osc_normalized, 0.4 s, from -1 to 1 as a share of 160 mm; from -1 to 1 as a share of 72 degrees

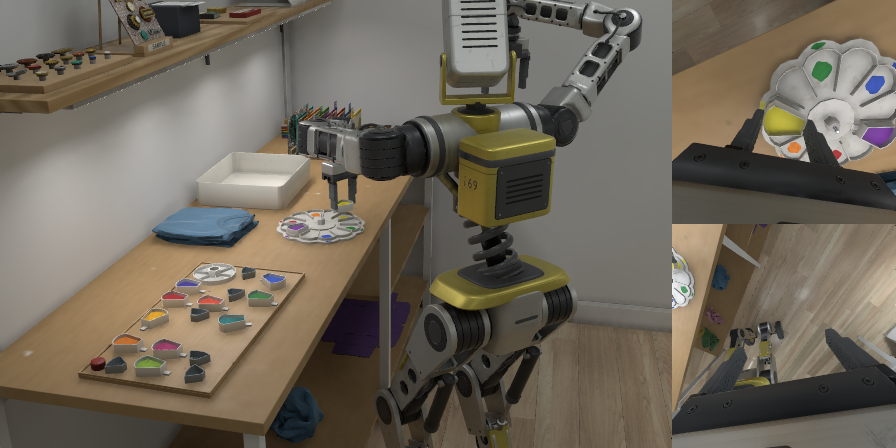R 341 -317 1154, 0 0 -100, 0 -100 0, 110. L 564 41 836, 0 0 -100, -23 97 0, 55. Base. Camera -1305 1032 1588, 83 -43 -36, -47 -88 -2

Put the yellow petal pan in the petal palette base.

[0.000, 0.000, 0.000, 0.000, 0.000, 0.000, -1.00, 0.006, -0.001, -0.114, 0.000, 0.000, 0.000, 0.09, 0.000, 0.000, 0.000]
